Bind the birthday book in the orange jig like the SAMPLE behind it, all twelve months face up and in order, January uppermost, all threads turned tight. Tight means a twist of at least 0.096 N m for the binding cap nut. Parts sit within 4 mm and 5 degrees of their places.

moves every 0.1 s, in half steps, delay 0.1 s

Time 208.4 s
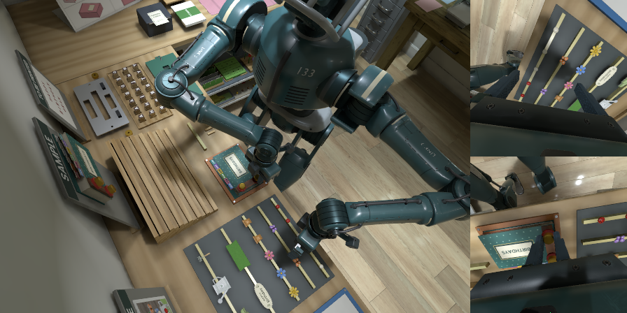C560 R539724355500600500552500415021e472657385 L569710300500600500434500425110e643645310

R500500500500610500500
R500500500500608500500
R500500500499610499500
R500500500500612497500
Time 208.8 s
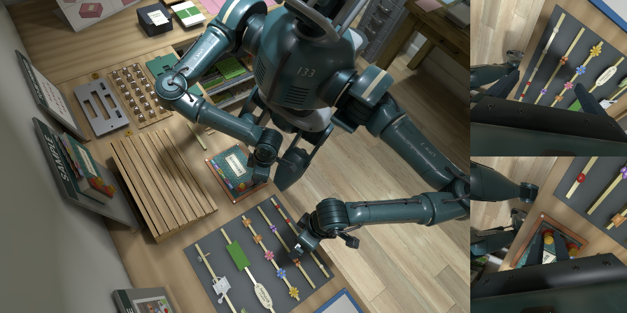C560 R539724355500600500472500404021e472660386 L569710300500600500434500425110e643645310

R500500500501610499500
R500500500500610500500
R500500500500610500500
R499500501501612499500
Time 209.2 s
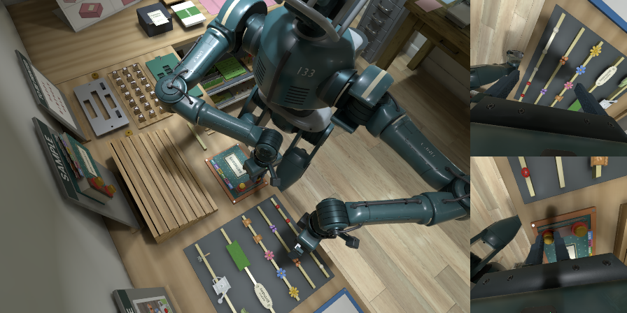C560 R539724354500600500410500456021e472664386 L569710300500600500434500425110e643645310

R499500501501610499500e501528507
R500500500500610500500
R500500500500608500500
R500500500500610500500
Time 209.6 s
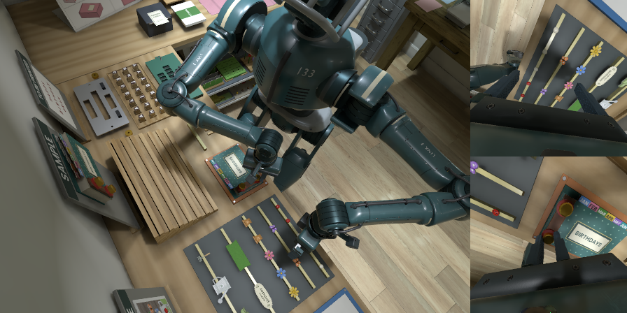C560 R539724354500600500407500537021e473669388 L569710300500600500434500425110e643645310

R499500501501610499500
R499500501500608497500
R499500501500596500500
R500500500500580500510
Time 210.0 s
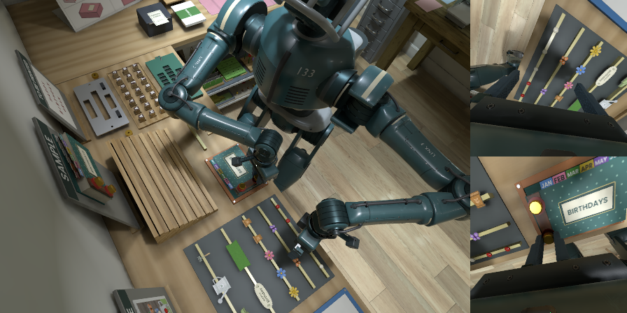C560 R539724354500600500463500593021e473675389 L569710300500600500434500425110e643645310

R500500500500546500507
R500500500500516500500
hold
R500500500500494500500
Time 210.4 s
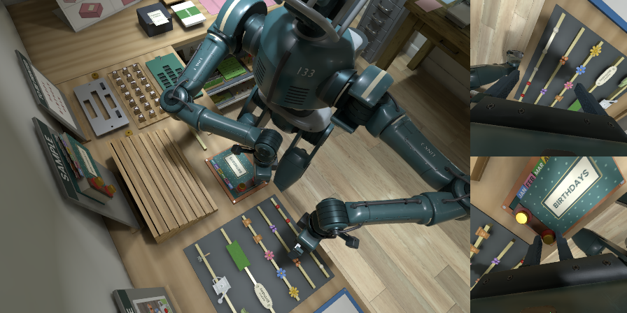C560 R539724355500600500501500600028e474678390 L569710300500600500434500425110e643645310

R500500500500466500500
R500500500500436500500
R500500500500412500500
R500500500499398501500
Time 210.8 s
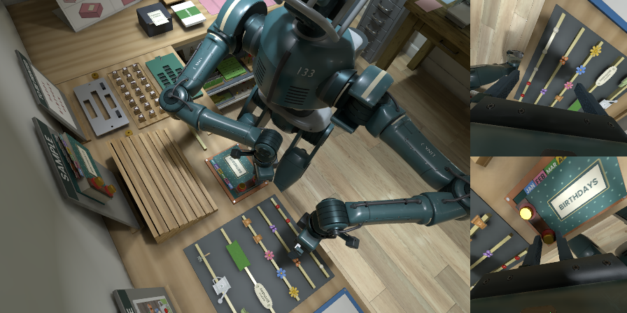C560 R539724354500600500477500597028e474676389 L569710300500600500434500425110e643645310

R500498500499392501500
R501500501500388500500
R500500500500388500500
R500500500500390500500
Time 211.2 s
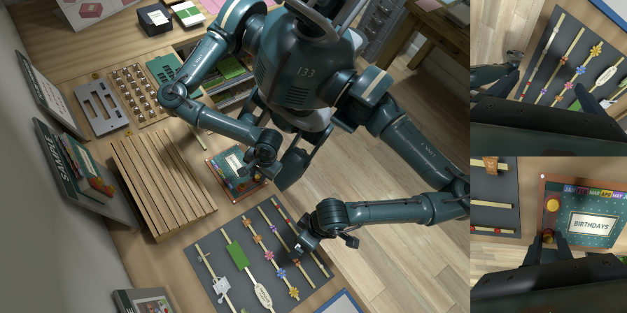C560 R539724355500600500414500551028e473670388 L569710300500600500434500425110e643645310

R500500500499392501500
R500500500499390501500
R500498500500388500500
R500500500501390501500
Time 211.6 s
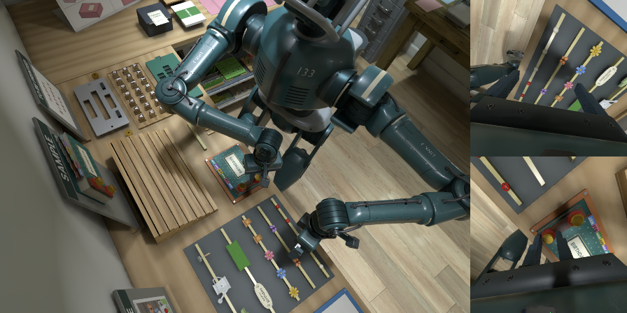C560 R539724355500600500404500471028e472665387 L569710300500600500434500425110e643645310

R500500500500390500500
R501500499500390500500
R500500500499390501500
R500500500499390501500
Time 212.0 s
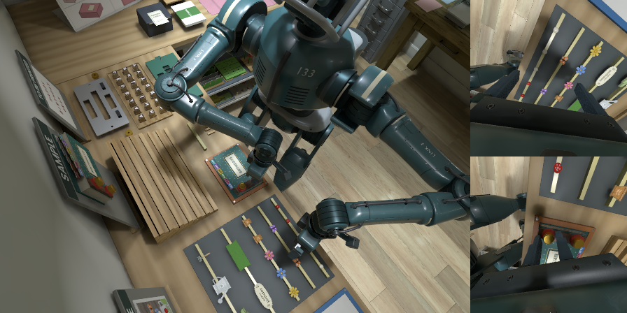C560 R539724355500600500457500410028e472661386 L569710300500600500434500425110e643645310

R500500500500390500500
R500500500500390500500
R500500500500392500500
R500500500500390500500
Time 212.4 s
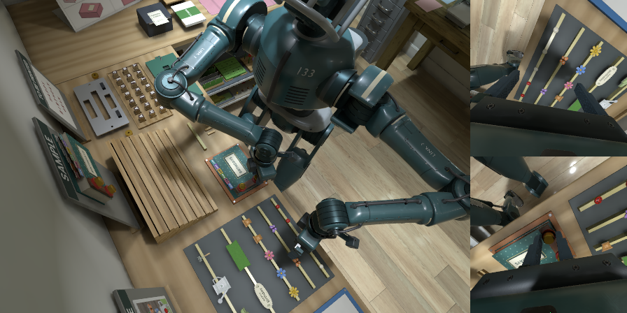C560 R539724355500600500537500407028e472657385 L569710300500600500434500425110e643645310

R500500500500388503500
R500500500500388503500
R500500500500388500500
R500500500500392500500
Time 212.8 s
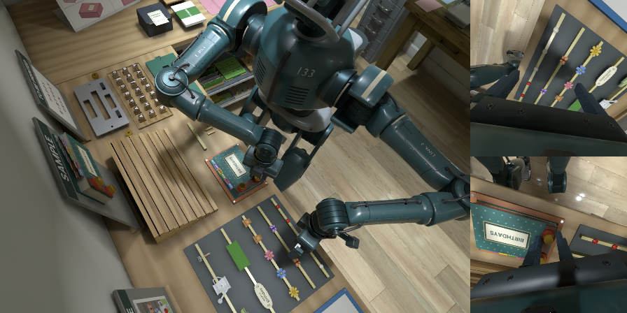C560 R539724355500600500594500465028e473654385 L569710300500600500434500425110e643645310

R500500500499404501500
R500500500500420500500
R500500500500452500500
R499500499
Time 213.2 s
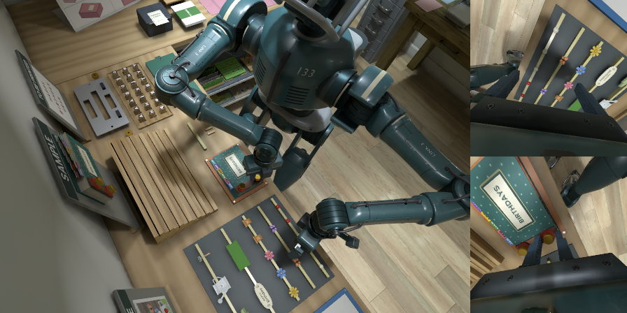C560 R539724355500600500594500535028e473653384 L569710300500600500434500425110e643645310

hold
hold
hold
R500500500500500500489
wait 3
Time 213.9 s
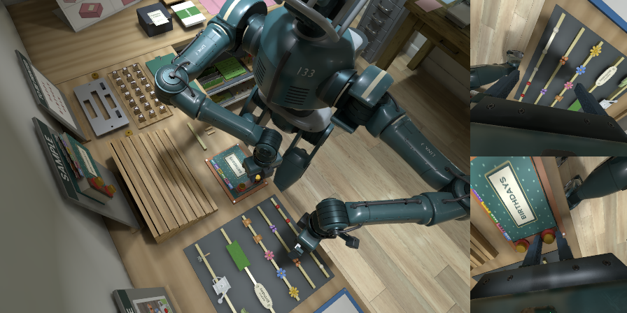C560 R539724354500600500591500542028e473652384 L569710300500600500434500425110e643645310

hold
hold
hold
hold
R500500500500506500500
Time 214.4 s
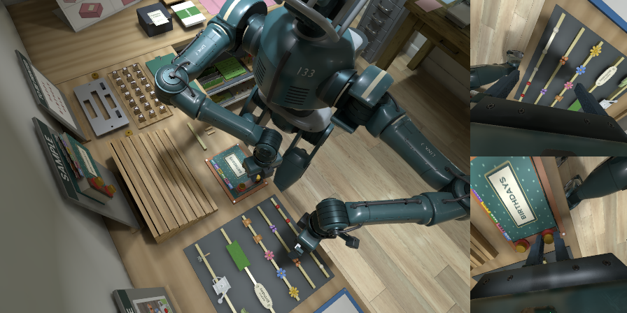C560 R539724354500600500591500542020e473652384 L569710300500600500434500425110e643645310

R500500500500532500500
R500500500500564500500
R500500500500588500500
R500500500501602499500
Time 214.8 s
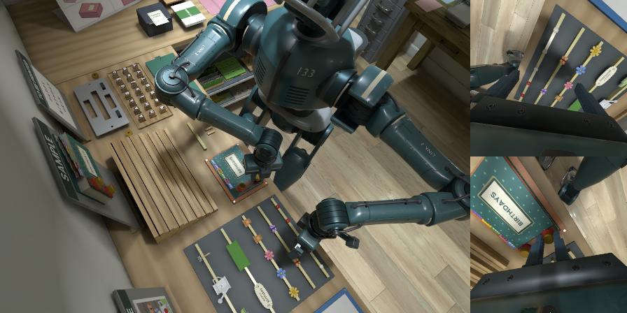C560 R539724354500600500600500510020e473653384 L569710300500600500434500425110e643645310

R500500500501608499500
R500500500500612497500
R500500500499612499500
R500500500500612500500
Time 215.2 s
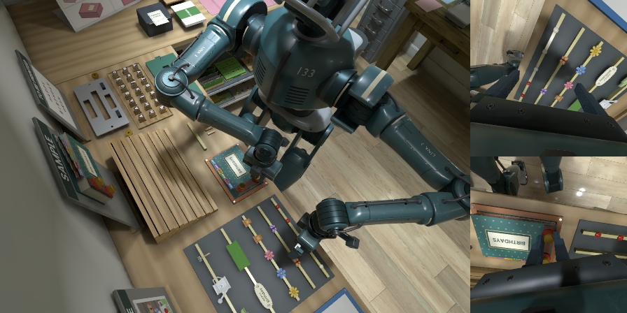C560 R539724354500600500576500434020e472655385 L569710300500600500434500425110e643645310

R500500500501612499500
R500500500500610497500e497522506
R500500500499610499500
R500500500500610500500
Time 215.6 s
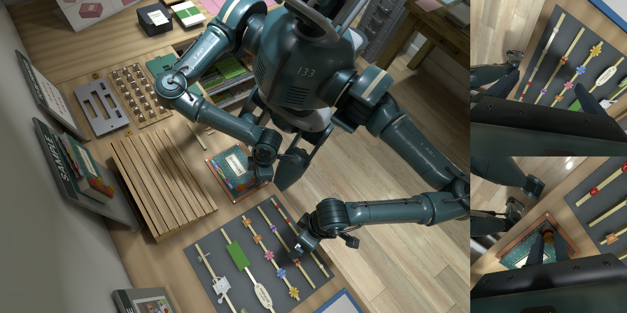C560 R539724354500600500502500400020e472659385 L569710300500600500434500425110e643645310

R500500500500610500500
R500500500500610500500
R500500500501610499500
R500500500501610499500
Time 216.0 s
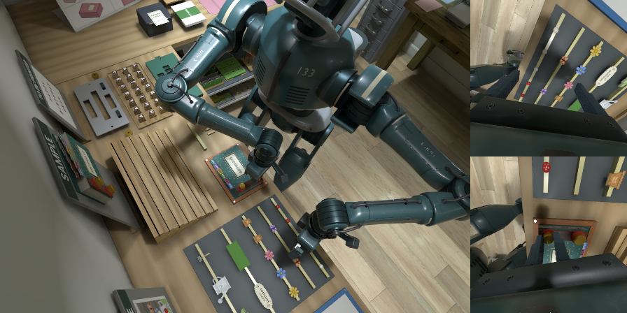C560 R539724354500600500428500431020e472662386 L569710300500600500434500425110e643645310

R500500500500610500500
R500500500500612500500
R500500500499610499500
R500500500499608499500
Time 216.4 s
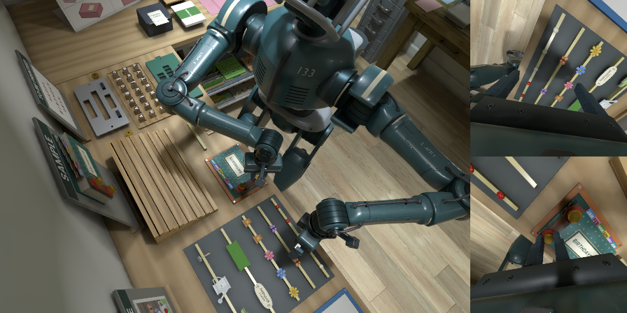C560 R539724354500600500400500507020e472666387 L569710300500600500434500425110e643645310

R500500500501610499500
R500500500501612499500
R500500500500610500500
R499500501500608500500
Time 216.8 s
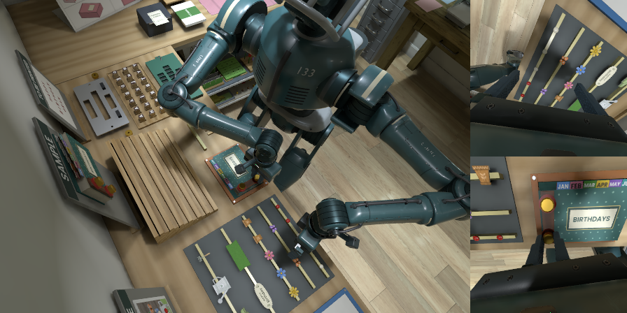C560 R539724354500600500437500578020e473671388 L569710300500600500434500425110e643645310

R499500501500598500500
R499500501500578500510
R499500501500546500508
hold
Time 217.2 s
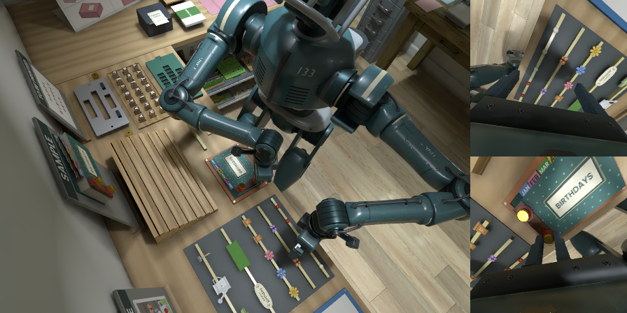C560 R539724355500600500498500600026e474676390 L569710300500600500434500425110e643645310

R501500499500502500500
R501500499500494500500
R500500500500468500500
R500500500500436500500
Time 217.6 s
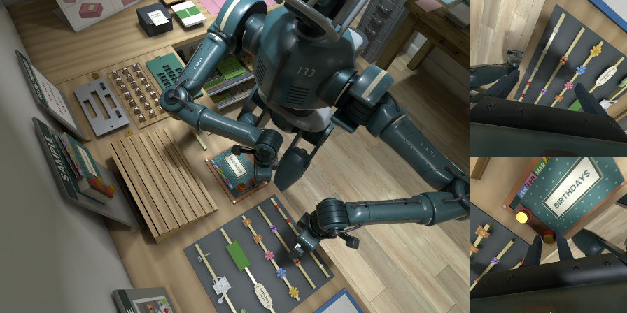C560 R539724354500600500496500600028e474677390 L569710300500600500434500425110e643645310

R500500500500410500500
R500500500500396500500
R500500500500392500500
R500500500500390500500
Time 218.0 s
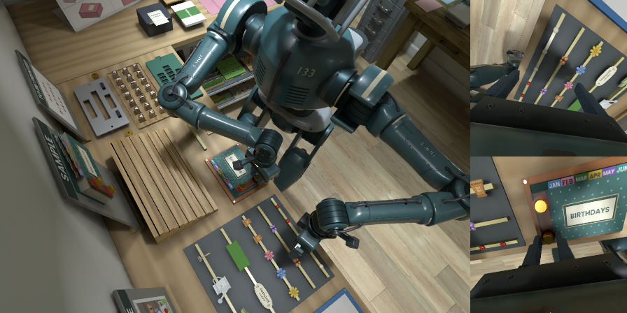C560 R539724355500600500434500575028e473672388 L569710300500600500434500425110e643645310

R500500500499390501500
R500500500500390500500
R500498500500388500500
R500500500500388500500
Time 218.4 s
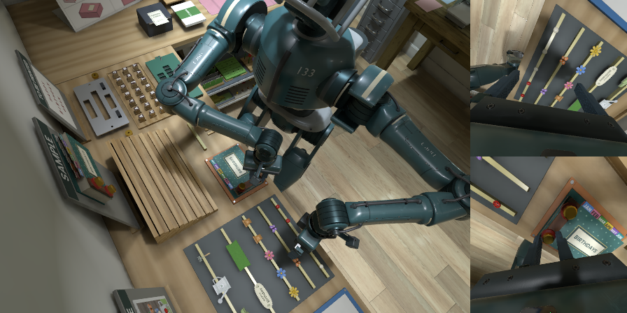C560 R539724355500600500400500502028e472667387 L569710300500600500434500425110e643645310

R501500499500392500500
R500500500499392501500
R500500500499388501500
R500500500500388500500
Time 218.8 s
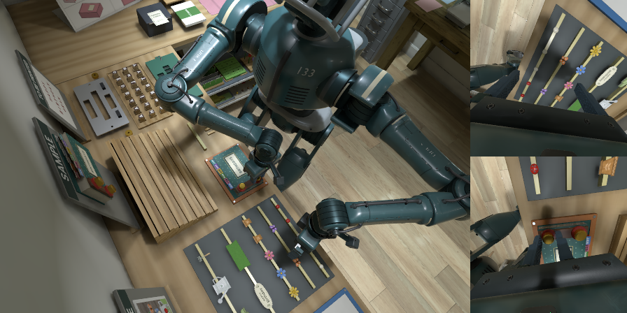C560 R539724355500600500431500428028e472662386 L569710300500600500434500425110e643645310

R500500500500390500500
R500500500500392500500
R500500500500390500500
R500500500499390501500
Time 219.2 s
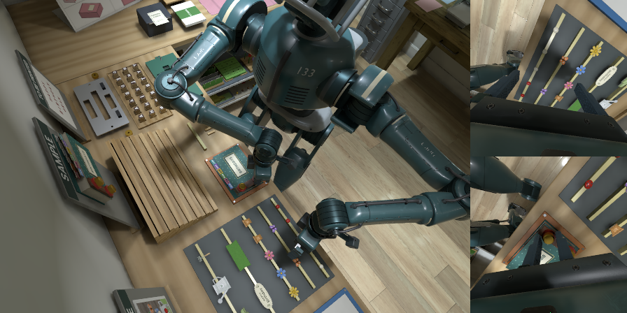C560 R539724355500600500507500400028e472659385 L569710300500600500434500425110e643645310

R500500500499390501500
R500500500501390501500
R500500500501392501500
R500500500499390501500
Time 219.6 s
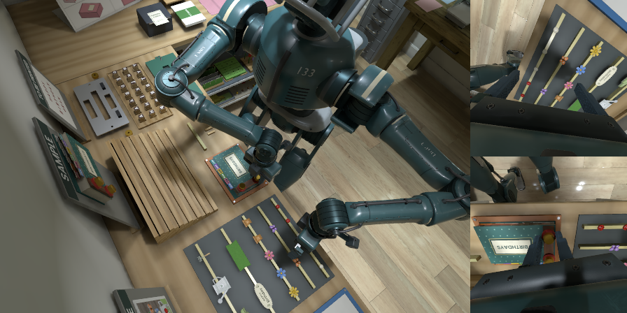C560 R539724355500600500578500438028e472655385 L569710300500600500434500425110e643645310

R500498500499388501500
R500500500500392500500
R500500500500404500500
R499500499500420500500
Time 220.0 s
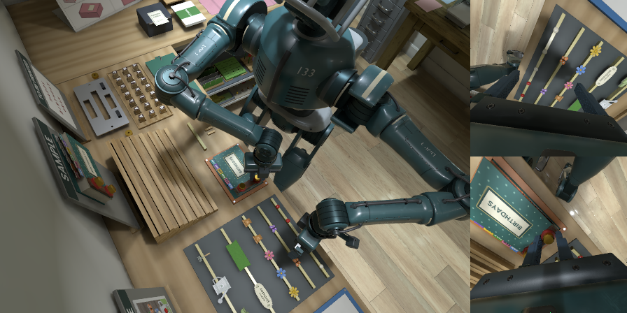C560 R539724355501600500599499514028e472653384 L569710300500600500434500425110e643645310

R500500500501454501500
hold
R500500500500498500500
hold
